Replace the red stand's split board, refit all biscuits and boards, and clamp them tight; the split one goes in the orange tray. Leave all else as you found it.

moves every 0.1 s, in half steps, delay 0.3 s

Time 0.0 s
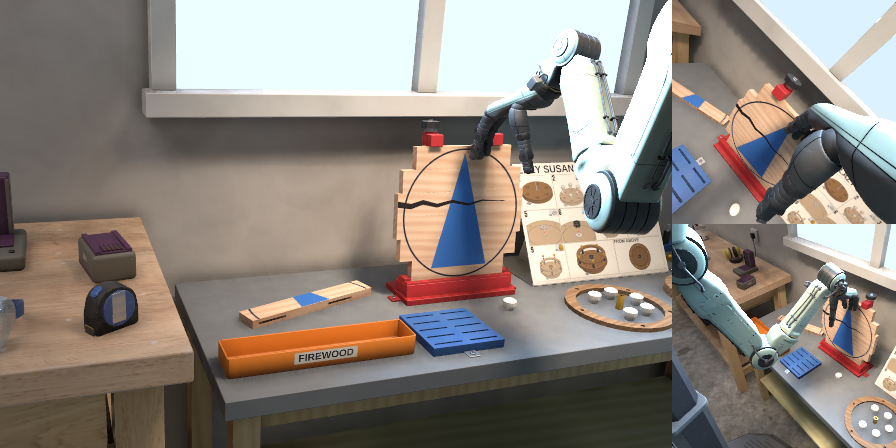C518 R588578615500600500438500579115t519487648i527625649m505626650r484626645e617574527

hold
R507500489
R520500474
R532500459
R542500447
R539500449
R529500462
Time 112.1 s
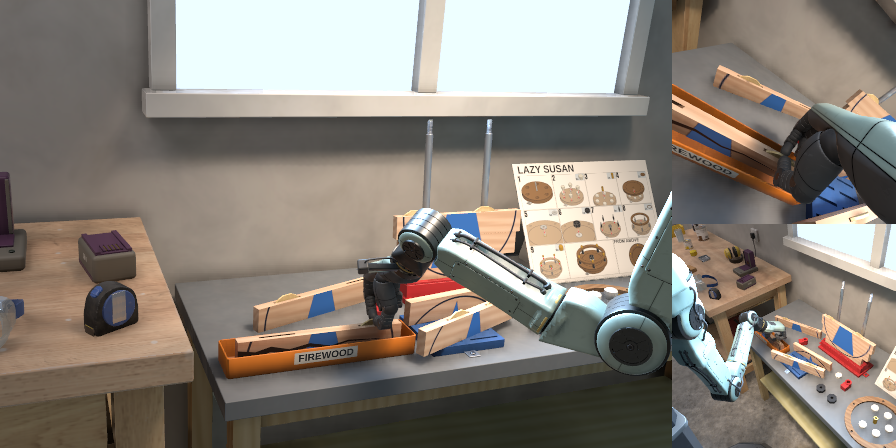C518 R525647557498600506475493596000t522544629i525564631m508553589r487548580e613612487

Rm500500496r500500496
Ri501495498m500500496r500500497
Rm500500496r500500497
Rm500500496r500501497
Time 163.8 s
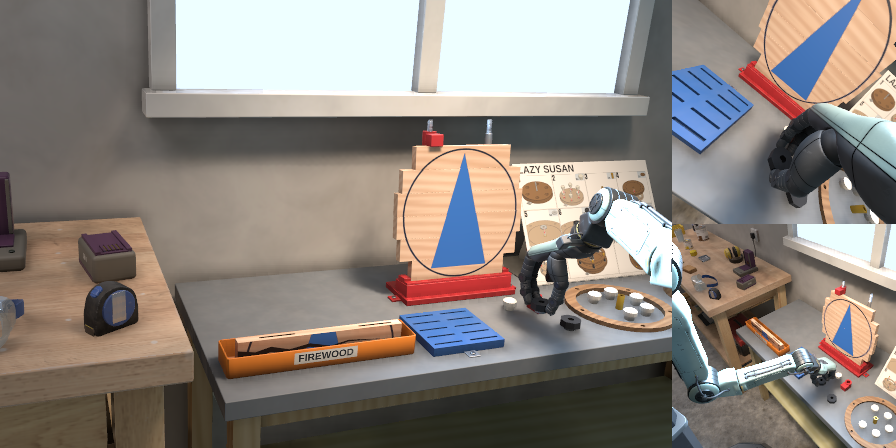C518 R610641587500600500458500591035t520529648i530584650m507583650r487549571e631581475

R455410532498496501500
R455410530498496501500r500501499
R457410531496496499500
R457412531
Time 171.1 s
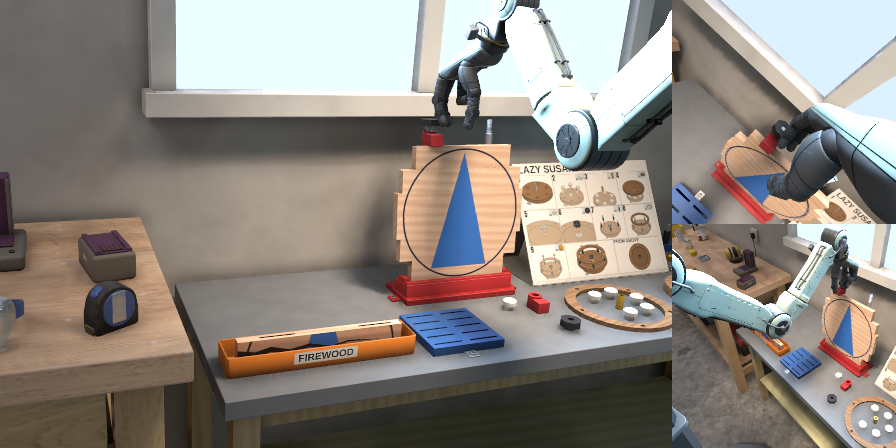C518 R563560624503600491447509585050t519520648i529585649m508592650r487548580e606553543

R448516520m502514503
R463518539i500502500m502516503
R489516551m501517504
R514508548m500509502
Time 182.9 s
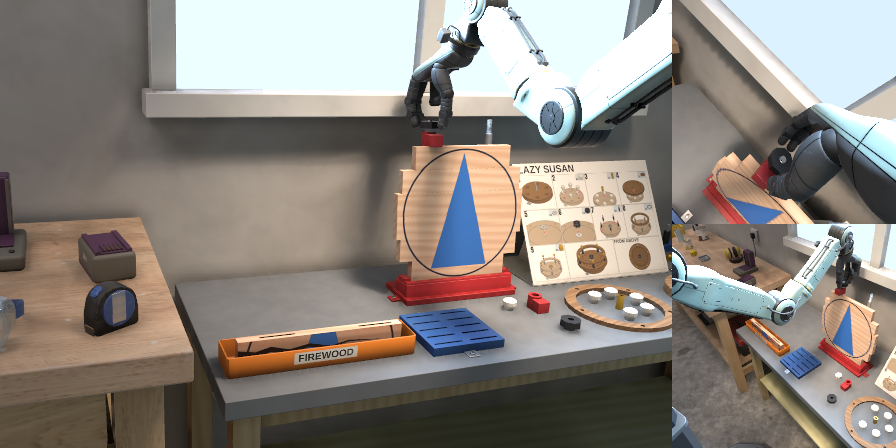C518 R552563636504599491443510581054t519519648i531593650m508592650r487548579e601544550

hold
R500500500500508500500t500502500i500498500m500498500
R500500500501538498500t500505500i500495500m500495500
R498500499502560494500t500509500i500492500m500492500
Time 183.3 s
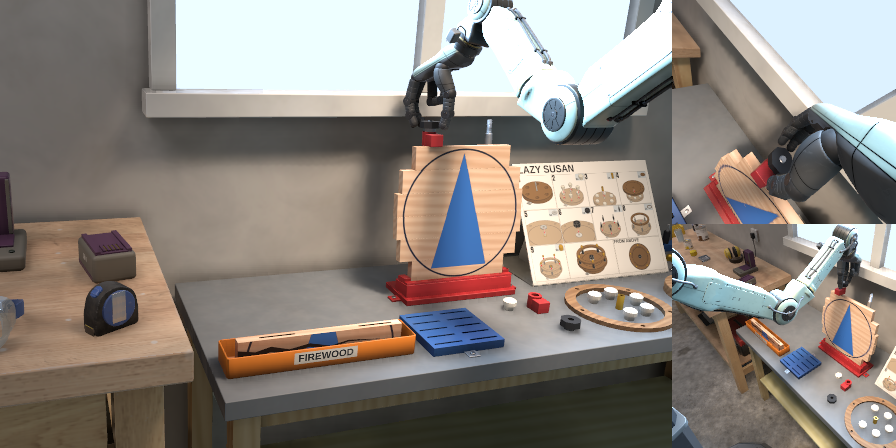C518 R552563636504599491433509574054t519519648i531593650m508592650r487548579e602543551

R499500498502542494500t500511500i500490500m500490500
R498500499501514498500t500510500i500490500m500495500
Rt500497500i500499500m501500500
Rt501506498i500498499m500496498r500500499
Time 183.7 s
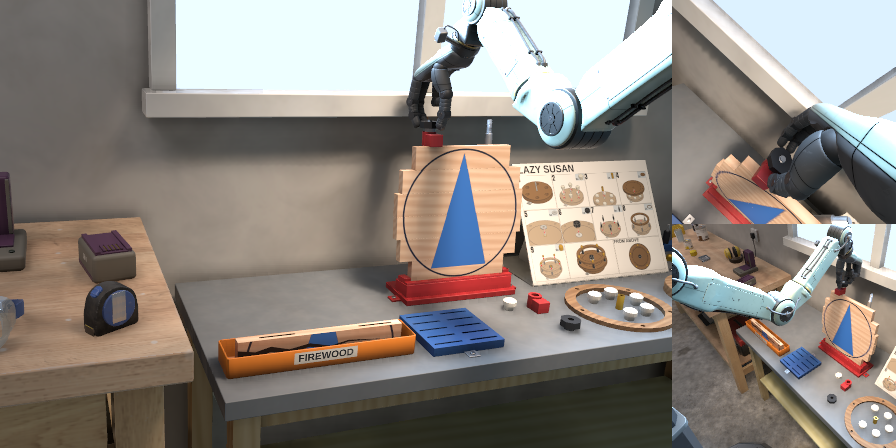C518 R552563636503599490448510585048t519522648i531589650m508589650r487548579e599545548

R500502500t502516496i499495498m500492497r500500496
Rt501519496i499493498
Rr500500496
Rt502519496i499492498m499491498r500500497
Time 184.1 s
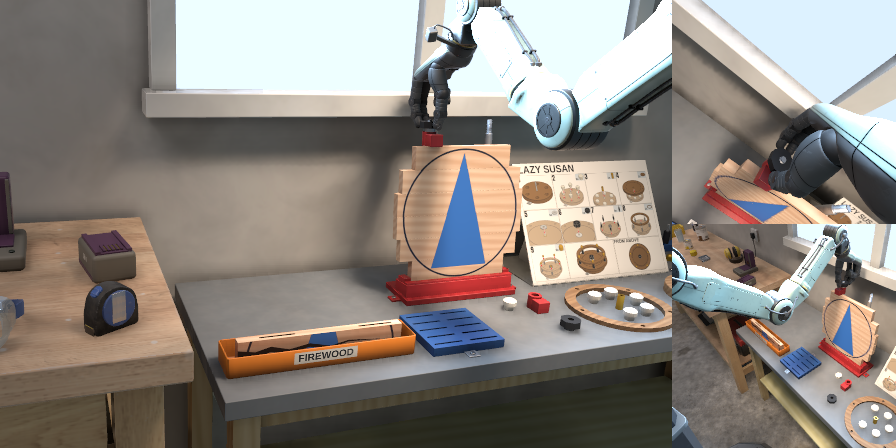C518 R552563636503599490459510591038t520527649i531583650m508584650r487548579e598545548

Rr500500497
Ri499491498r500501497
Rt502520495m500491497r500501497
Rt502521495r500501497
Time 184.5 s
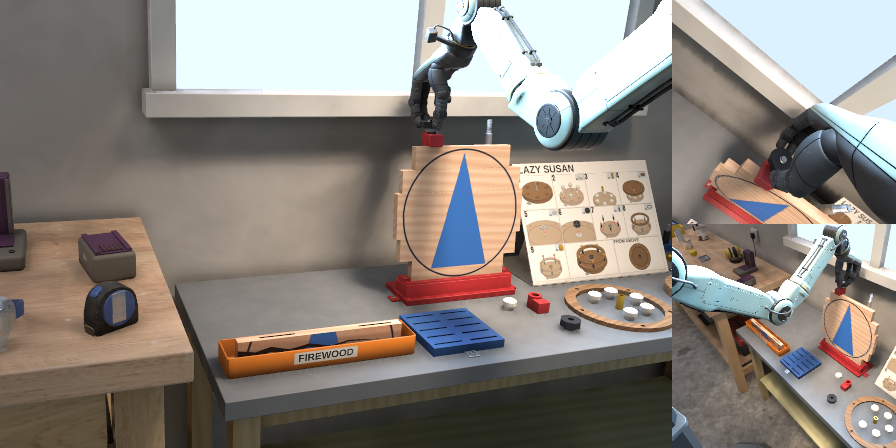C518 R552563636503599490459510591035t519529648i531582649m508583649r487549574e598545548

Rr500501497
R500500500500508500500
R500500500501534496500
R500500500502558494500m500490497r500502499
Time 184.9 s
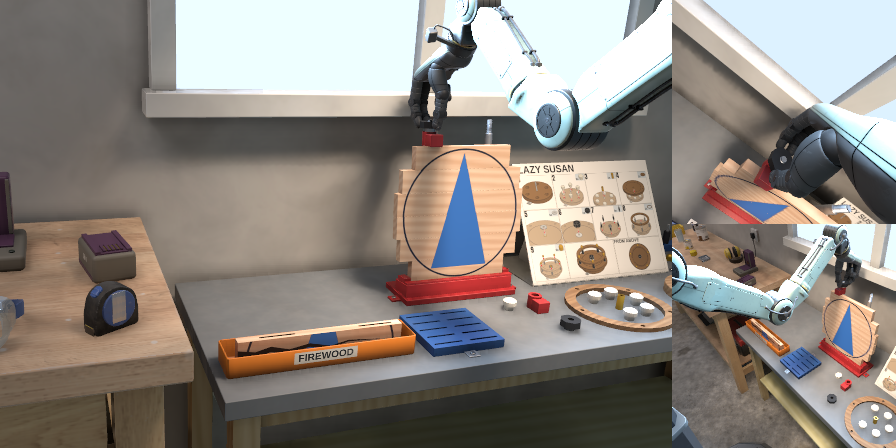C518 R552563636503599490459510591035t519529648i531582649m508582649r487550570e598545548

R499500502502568492500
R498500501502572492500t507520495i498491498
R496500501503572490500
R496500501503566490500t514520496
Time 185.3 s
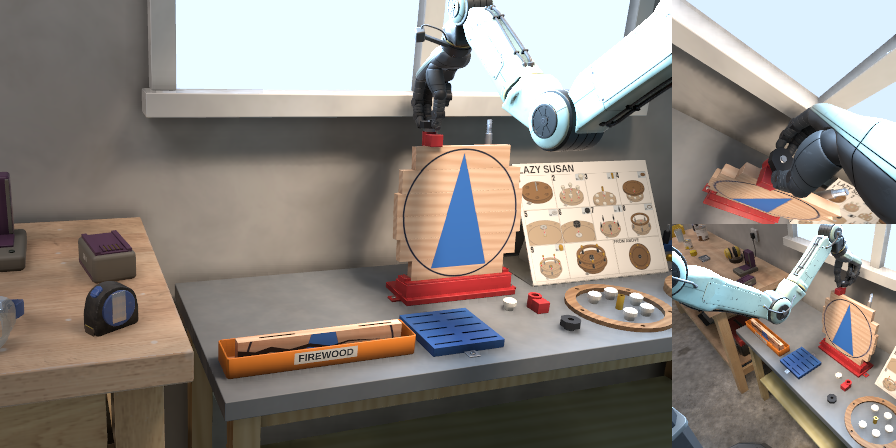C518 R552564635503599490482510598033t516530648i531582649m508581649r487551568e595546546

R496498501502550494500
R496498501501534496500t521520496i498491498
R491498502501528496500t521519496i498490498m500496499
R486500504501526496500
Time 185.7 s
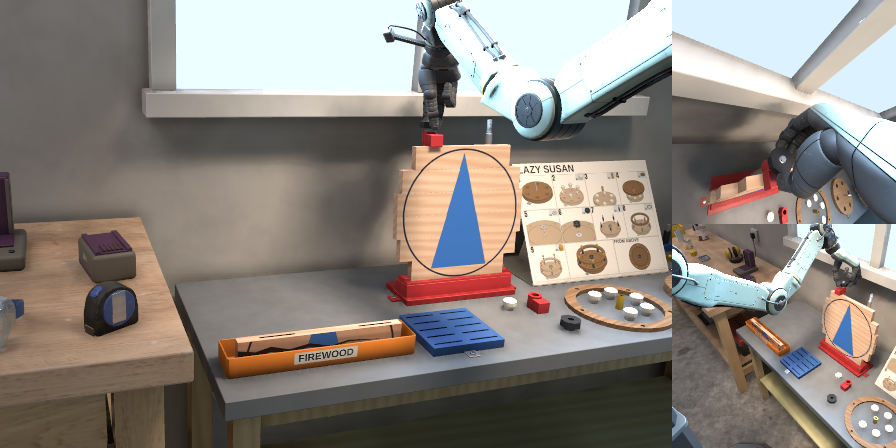C518 R552564636503599490533508594031t507531647i532581649m508581649r487552567e587541546

R484500506501524496500t521518496i498489497
R486500506501524498500t512516497i499491498m500497499
R486500506502524499500
R495504503500494500500
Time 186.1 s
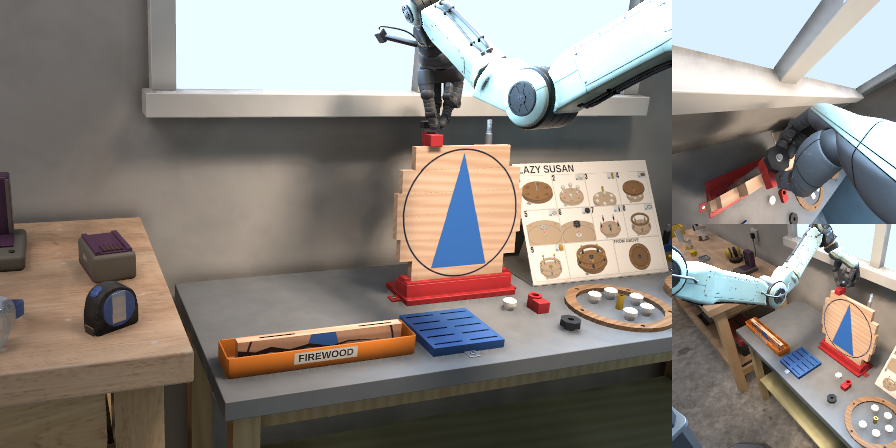C518 R554564635504599490553507584027t509533647i531581650m508576648r487552567e583537547

Rt515519496i498487497m499492498
hold
hold
hold
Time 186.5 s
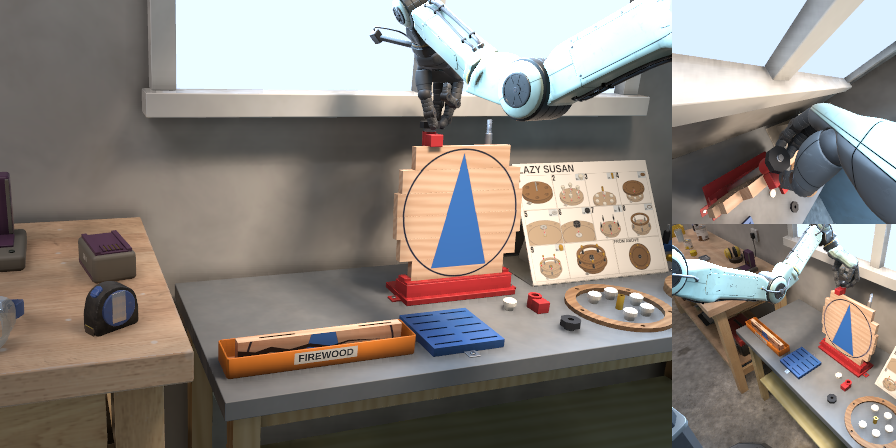C518 R553564635504599490563505578025t505535646i531581650m508577648r487552567e582535548

R498502501500500500500t513518496i498488497m500495498
hold
hold
hold
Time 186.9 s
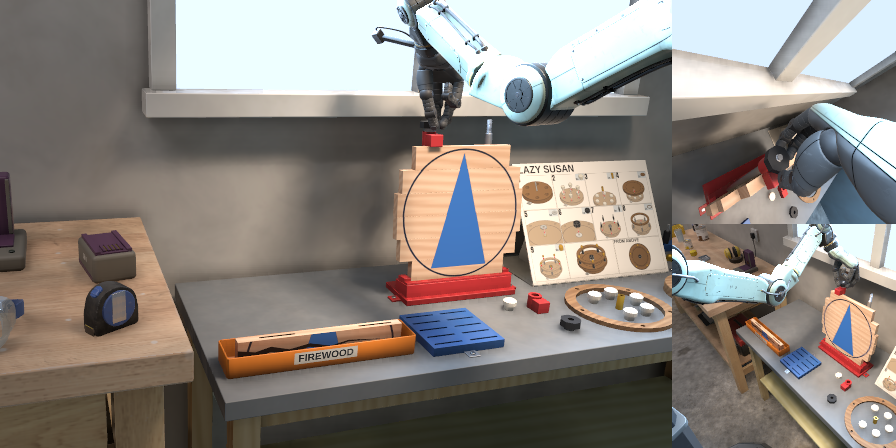C518 R554564635504599490558506581024t507534647i532581650m507574648r487552567e583536547

R499500502
hold
Rt511518496
hold
R500500500500500500500
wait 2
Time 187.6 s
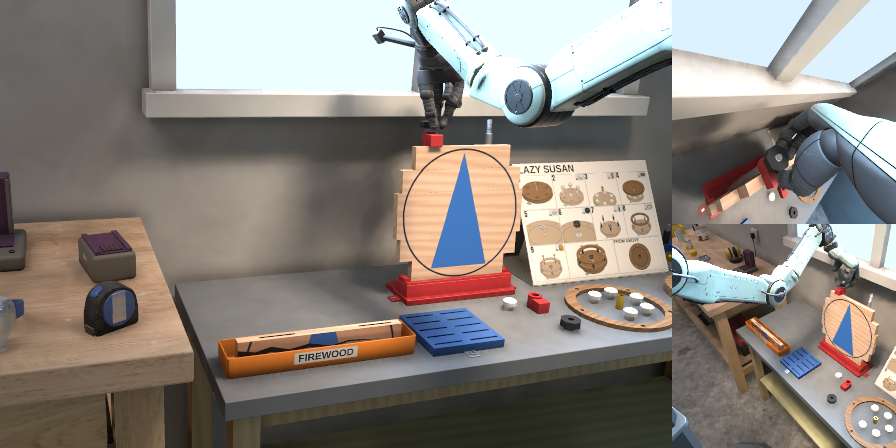C518 R554563635504599490558506582024t508534647i532581650m507574648r487552567e583536547

Rt509518496
Rt508517497
R498502501t504508499i499494499m500498500
R493504502t501500500i500501500m500501500
R493504504498502499500t501500500
Rt501499500i500501500
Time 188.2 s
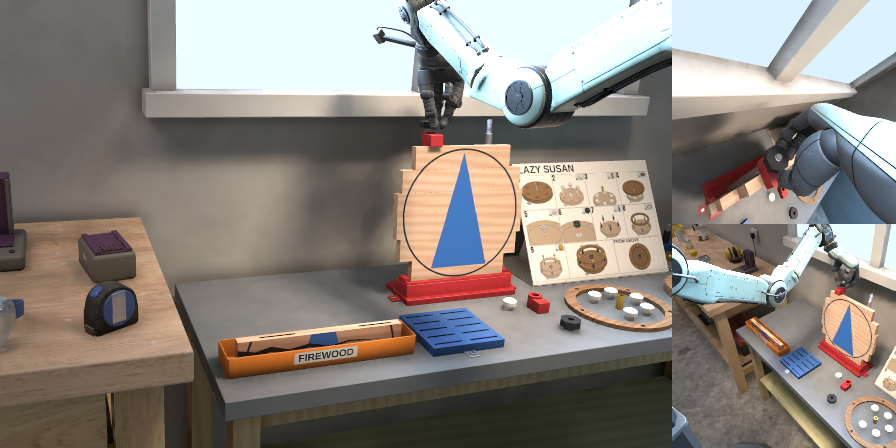C518 R554563635504599490557506582024t509534647i532581650m507574648r487552567e583537547

R495490503t502499500i500501500m500501500
R494468505t503499500i500502500m500502500
R509458498502496501500t504495500i500505500m500506500r500499501
R532464485502488501500t509491501i499508500m500512501r500498505
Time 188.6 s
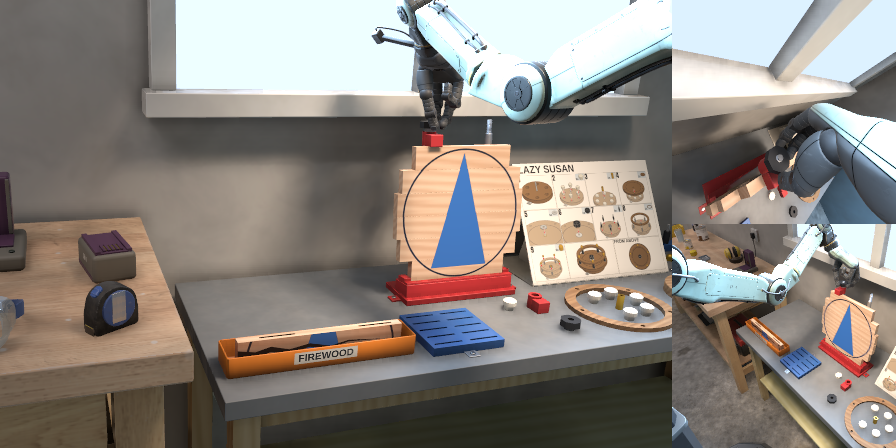C518 R554564635504599489558506581028t506532647i532582650m507575648r487552568e583535548

R554492473501480502500t508489501i499509500m501514501r500497508
R565518463501476502500t507489501i499510500m501513501r500497508
R573538459499474502500t504492501i500508500m500510501r500499506
R576546456499470502500i500504500m500506500r500500504
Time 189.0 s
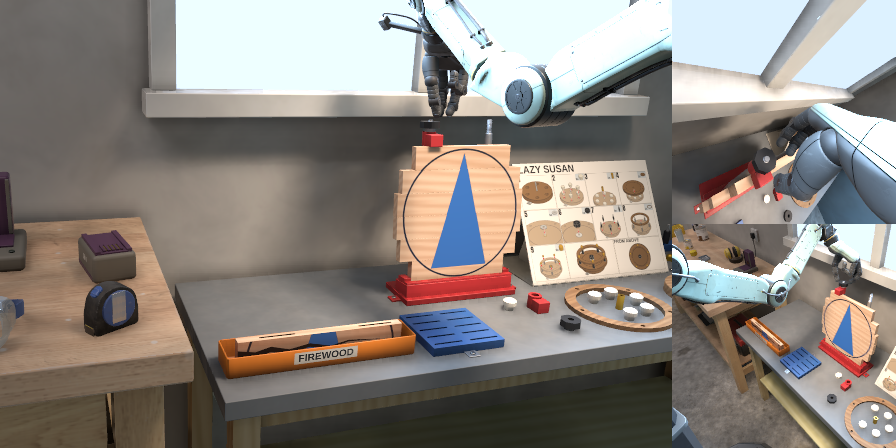C518 R558556633504600491553506585044t513525648i532589650m507585649r487550571e584536548

R580552455501470502500
R580558457501470502500
R578566463501470502500r500500501
R572574470502472501500
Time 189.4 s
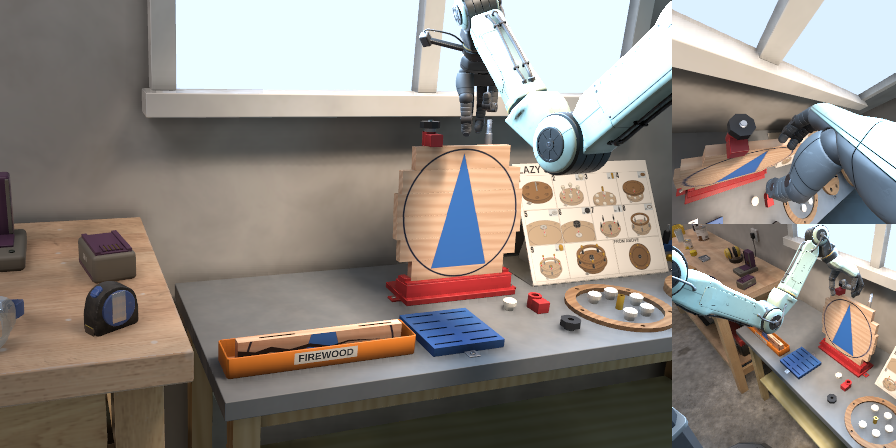C518 R574565624504600493533505594064t519515649i531598650m508597650r487549579e597553538

R566580476502474501500
R560586483501474502500
R556590488501476502500
R550594494501478502500
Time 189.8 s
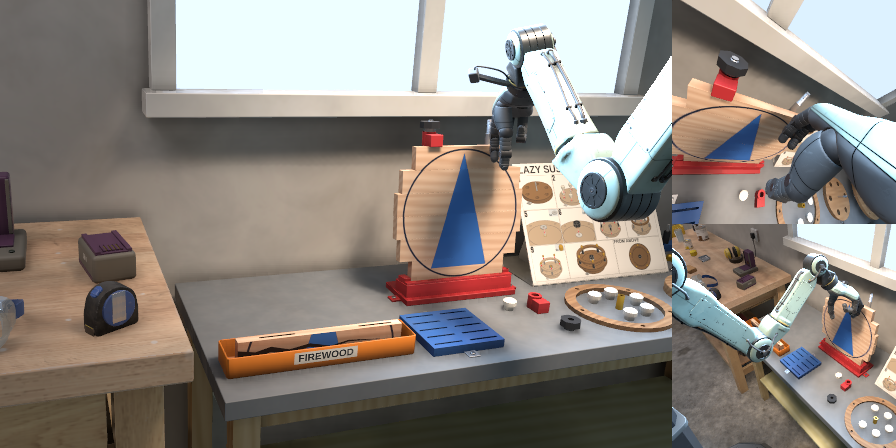C518 R591580617504600496511504599064t519515649i531598650m508598650r487549580e613568524

R547596497501480502500
R544596499501480502500
R544598499502480501500
R544598499504480501500
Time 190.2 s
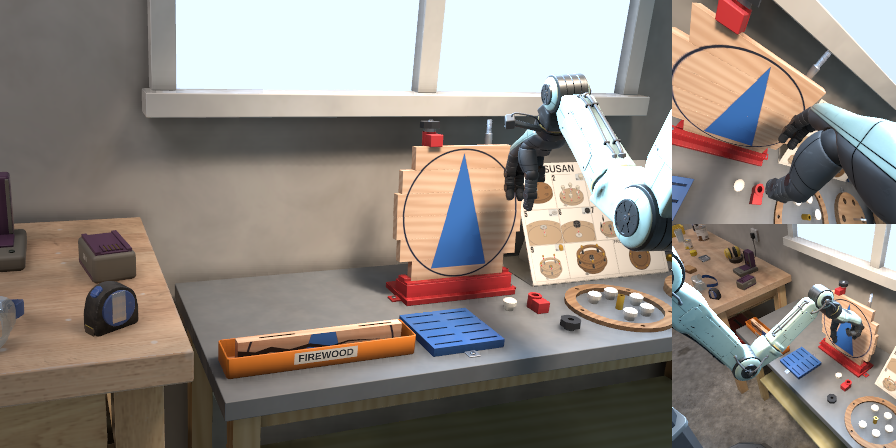C518 R601597615503600497494503600064t519515649i531598650m508598650r487549580e623575511

R544596499503480503500
R542592498501480502500
R538582499502482501500
R529562500502488501500
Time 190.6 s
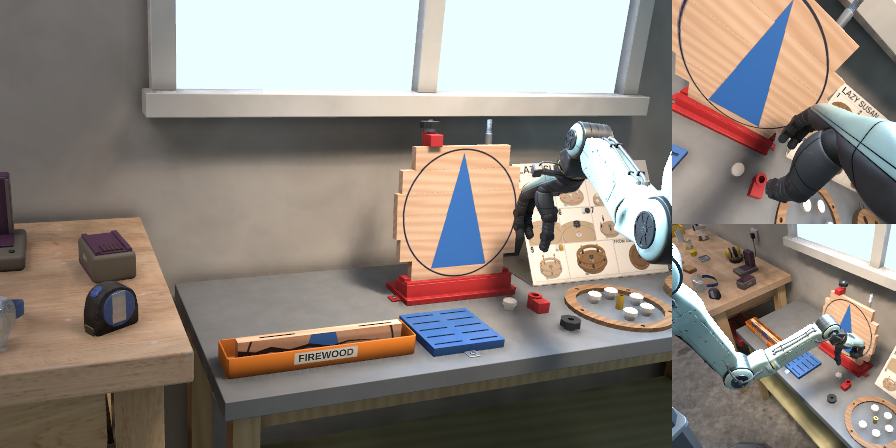C518 R612622614501600498476502597064t519515649i531598650m508598650r487549580e629577503

R519540499502492501500
R509516499
hold
R500500500
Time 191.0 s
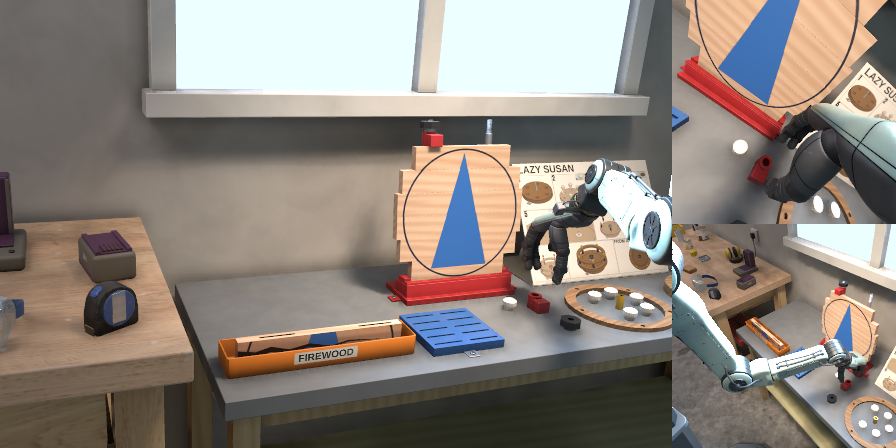C518 R619637614500600499465501594064t519515649i531598650m508598650r487549580e632578502

hold
R498504499
R492516498
R489530497500502500500
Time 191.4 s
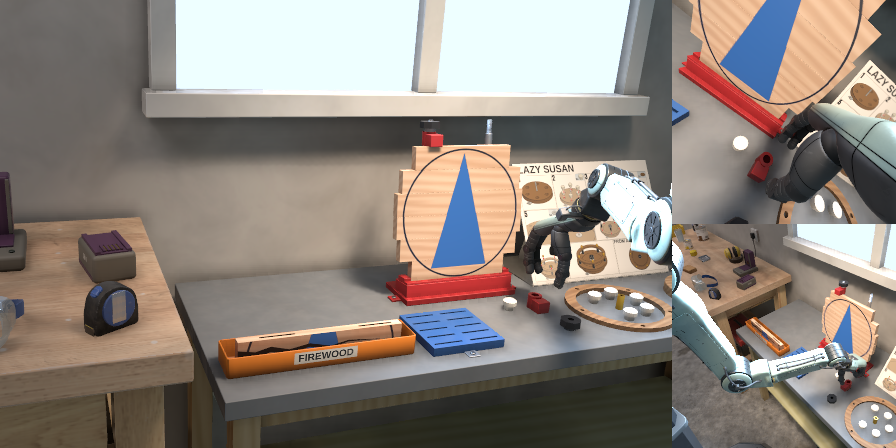C518 R621639614500600500464501593064t519515649i531598650m508598650r487549580e632578502

R488540498
R490546499500502500500
R496548499
R501544498
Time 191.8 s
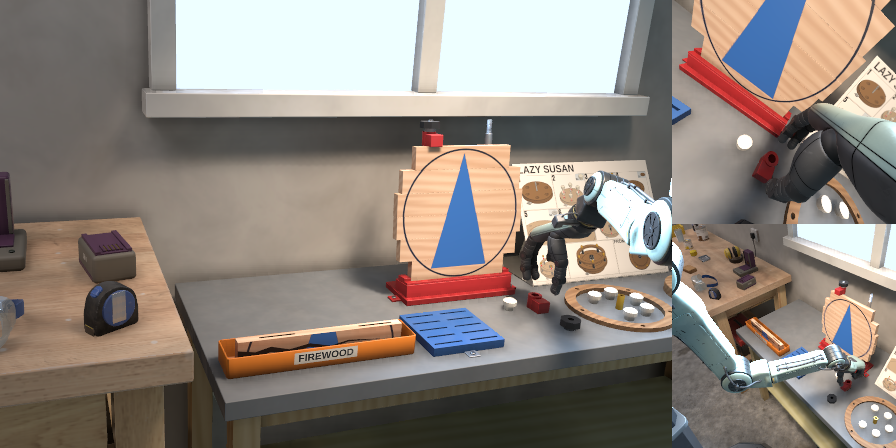C518 R619644614500600499465501593064t519515649i531598650m508598650r487549580e632578502

R501524498
hold
hold
R500500500
